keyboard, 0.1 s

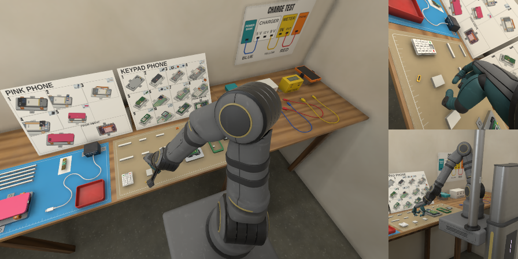R -165 654 319, 1 100 0, -74 0 68, 8, tips 15 25 90, 15 54 91, 5 36 62. Base. Camera 692, 0 78 62, 100 0 0

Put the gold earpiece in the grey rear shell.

> a8 f3 s9 q7
